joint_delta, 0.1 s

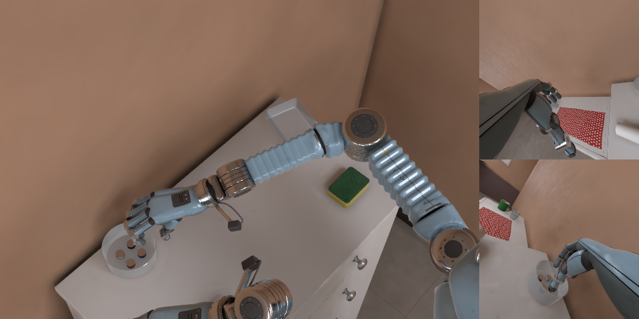R joints 69 83 -72 88 74 -21 26, 671 -342 108, 18 4 -98, 97 18 19, 38, tips 16 62 127, 25 116 127, 6 116 127, -11 117 122, -27 120 106. L joints 104 38 -50 82 57 -97 58, 620 -4 348, 0 0 -100, -100 0 0, 108, tips 16 -23 126, 25 -155 127, 6 -155 127, -11 -156 122, -28 -156 103. Torso joints 426. Camera 526 441 1526, -3 -57 -82, -100 3 2

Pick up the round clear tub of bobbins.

R496496501500484501511501t500500500i500500500m500499500r500500500l500499500
